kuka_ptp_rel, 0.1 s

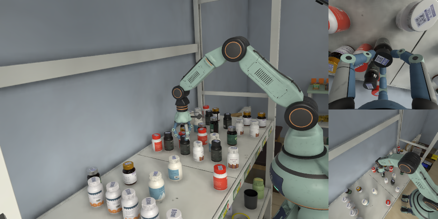R joints 26 32 93 4 49 -77, 472 -230 99, -1 0 -100, 65 76 0, 39, tips 0 -28 145, 24 13 145, -24 13 145. Torso joints 291. Base. Camera 429 973 601, 11 -96 -27, -99 -9 -8

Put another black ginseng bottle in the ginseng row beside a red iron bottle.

GRIP(26.1)
SET_thumb({thumb_x 0.0, thumb_y -5.1, thumb_z 2.0})
SET_index({index_x 6.0, index_y 3.1, index_z 2.0})
SET_middle({middle_x -6.0, middle_y 3.0, middle_z 2.0})
